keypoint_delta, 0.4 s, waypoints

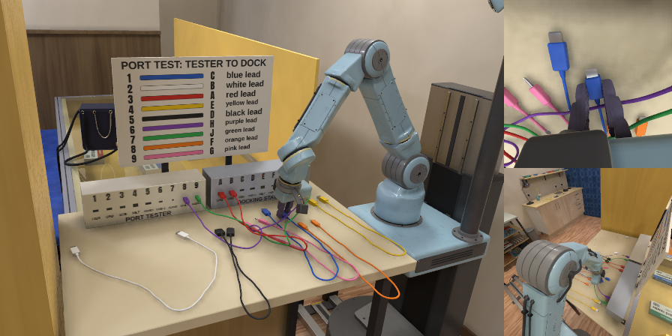R 110 582 1105, -12 98 17, 82 1 57, 16. Base. Camera 599, 2 38 93, 100 -5 0

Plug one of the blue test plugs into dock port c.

R499439487513500510488500491 B500500500
